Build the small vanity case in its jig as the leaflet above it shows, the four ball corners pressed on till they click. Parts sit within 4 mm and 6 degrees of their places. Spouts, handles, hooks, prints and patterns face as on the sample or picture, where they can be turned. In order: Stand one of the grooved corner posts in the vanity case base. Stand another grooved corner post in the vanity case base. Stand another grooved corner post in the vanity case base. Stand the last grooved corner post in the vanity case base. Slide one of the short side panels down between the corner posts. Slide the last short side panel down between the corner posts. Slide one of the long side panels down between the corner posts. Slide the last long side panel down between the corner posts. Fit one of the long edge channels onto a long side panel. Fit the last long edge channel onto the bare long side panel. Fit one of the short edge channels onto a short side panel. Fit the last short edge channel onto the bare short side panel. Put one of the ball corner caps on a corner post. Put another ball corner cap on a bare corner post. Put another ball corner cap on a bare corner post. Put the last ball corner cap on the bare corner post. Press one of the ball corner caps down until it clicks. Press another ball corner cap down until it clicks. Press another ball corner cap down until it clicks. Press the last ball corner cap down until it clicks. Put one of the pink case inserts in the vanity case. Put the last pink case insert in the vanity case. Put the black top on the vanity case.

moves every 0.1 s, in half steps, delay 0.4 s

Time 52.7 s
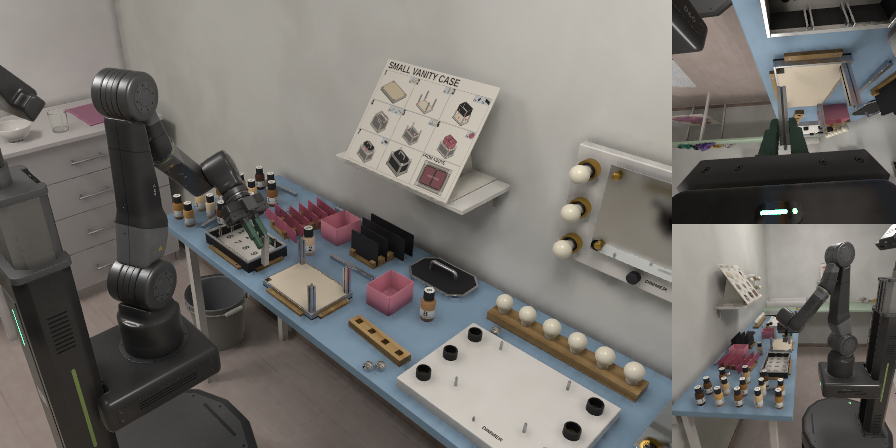C530 R456698566552564444573501569014e393592544

hold
hold
hold
R501500498
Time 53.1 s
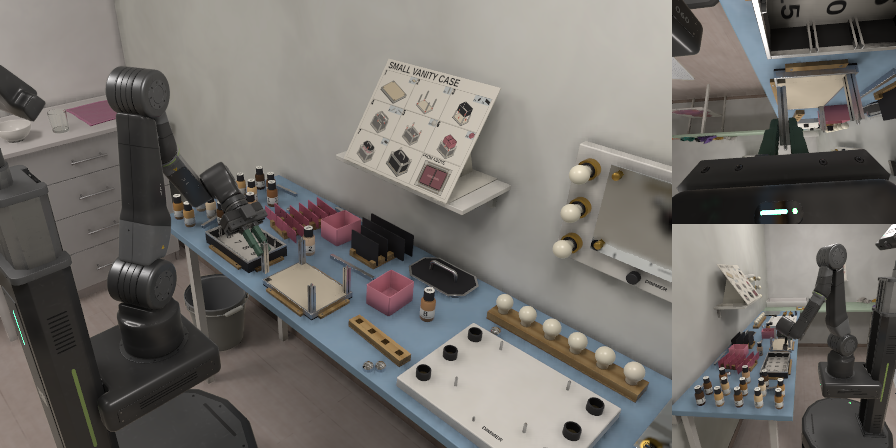C530 R455702566554559440573502568014e396594555

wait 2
R500500500
hold
R501500498
R505508493
R509516487501500498500
R508518489
R506516492
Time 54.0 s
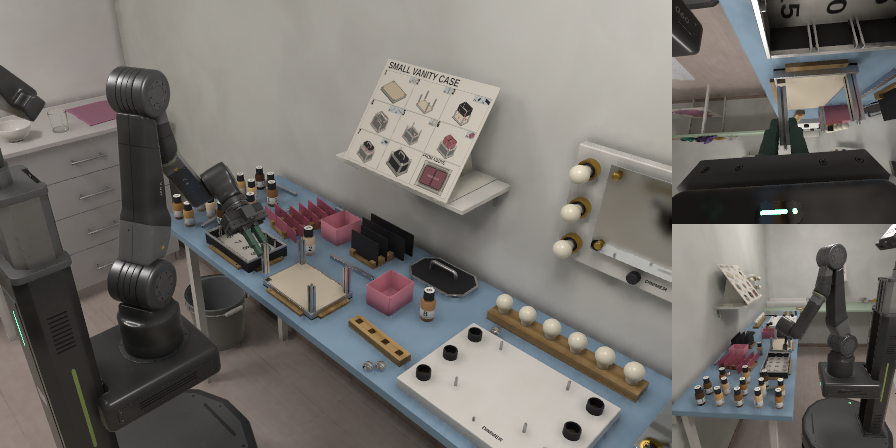C530 R456702566554559440573502568014e396594555

R502514497
R501514498
R498514499
R498516499500498500500
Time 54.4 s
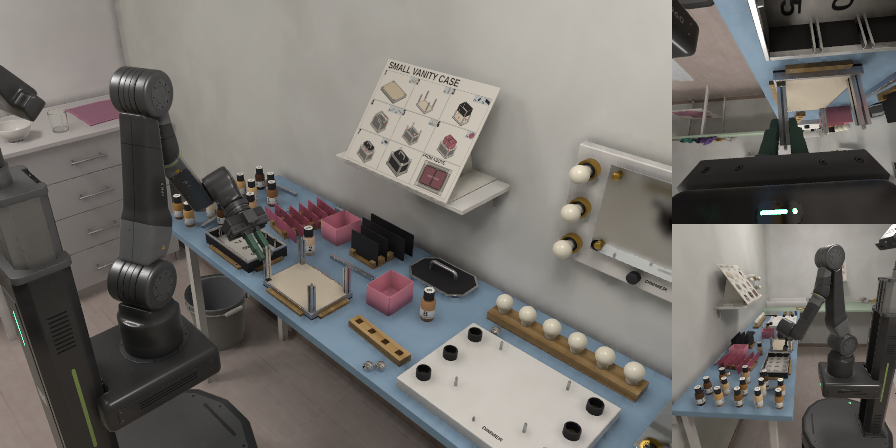C530 R457705564554559440573501568014e398594557

hold
R501510498
hold
hold
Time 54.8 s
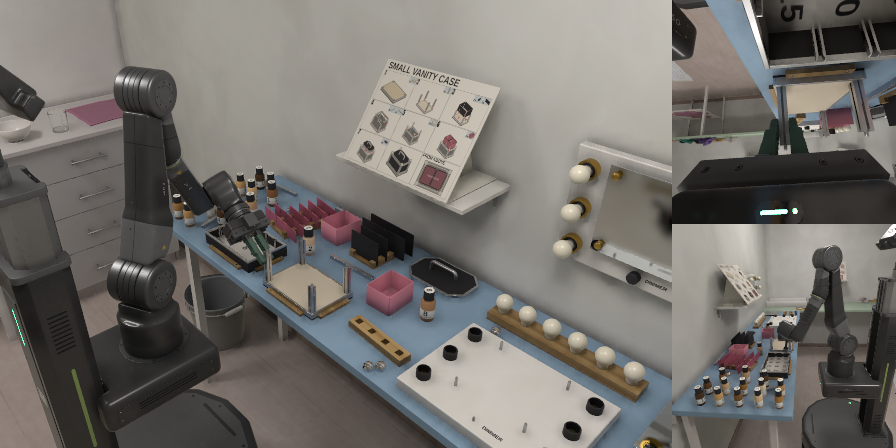C530 R457707564555559440573501568014e399595560

R502516497
R503522495
R505524493
R506526492
hold
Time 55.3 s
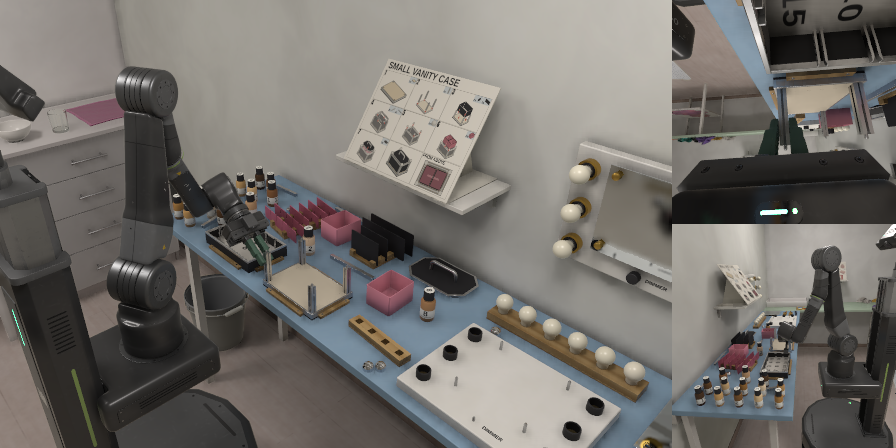C530 R457708564556558440573501569014e399596561

hold
R503516495
hold
R503514495502502504514
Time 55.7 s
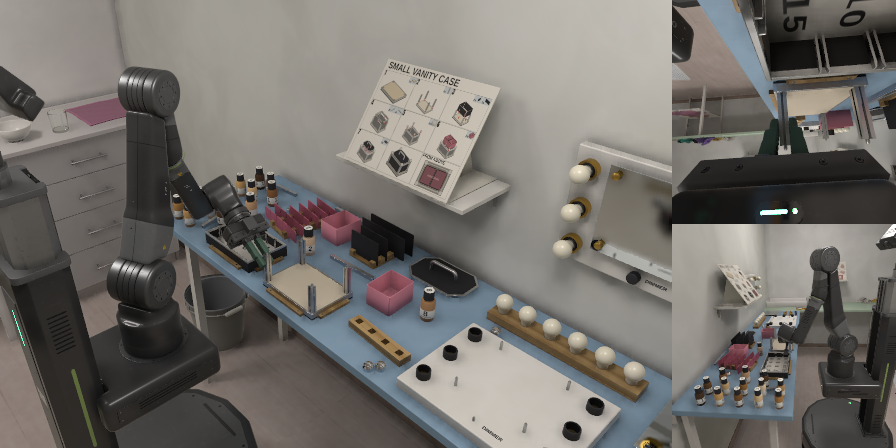C530 R457709564556558440573501569014e400596563

R501510498
R500504500
R500502500
hold
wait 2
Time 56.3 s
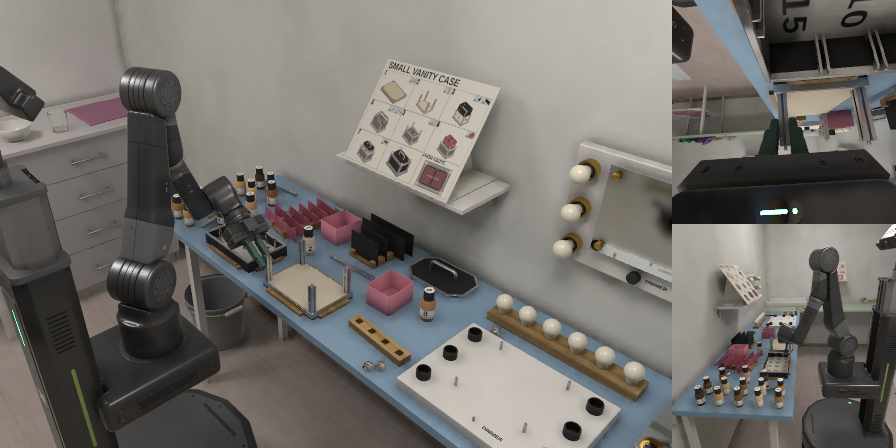C530 R457710563556557440573501568014e400597563

hold
hold
R500480500500500500490
R500460500
